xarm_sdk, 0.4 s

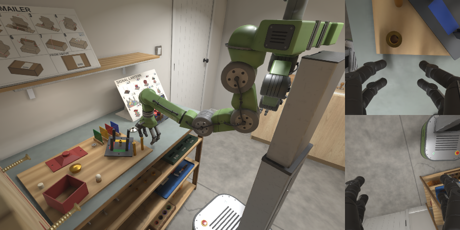R 164 -463 90, 0 0 -100, 0 100 0, 126, tips 18 -74 147, 18 74 147, -18 74 147, -18 -74 147. L 451 356 43, 0 0 -100, 97 24 0, 56, tips 19 36 147, 18 -36 147, -18 -36 147, -18 36 147. Base. Camera -236 794 635, 66 -58 -48, -65 -76 3
right.set_servo_cartesian([163.8, -462.9, 89.7, -179.9, -0.2, -179.9])
right.set_gripper_position(850)
right.move_thumb(18.4, -73.8, 146.7)
right.move_index(18.4, 73.7, 146.7)
right.move_middle(-18.4, 73.7, 146.7)
right.move_ring(-18.4, -73.7, 146.7)
left.set_servo_cartesian([451.3, 355.5, 42.5, 179.9, -0.2, 103.6])
left.set_gripper_position(376)
left.move_thumb(18.5, 36.1, 147.1)
left.move_index(18.4, -35.7, 146.8)
left.move_middle(-18.4, -36.5, 146.8)
left.move_ring(-18.4, 36.1, 146.6)
base.move(0.0, 0.0, 0.0)

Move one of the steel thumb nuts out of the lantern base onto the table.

right.set_servo_cartesian([163.8, -463.4, 89.4, -179.9, -0.1, -179.9])
left.set_servo_cartesian([451.4, 352.8, 60.4, 180.1, -0.2, 103.6])
left.set_gripper_position(378)
left.move_thumb(18.6, 36.4, 147.2)
left.move_index(18.4, -35.5, 146.9)
left.move_middle(-18.4, -36.2, 146.8)
left.move_ring(-18.4, 36.0, 146.7)
base.move(0.0, -0.2, 0.0)
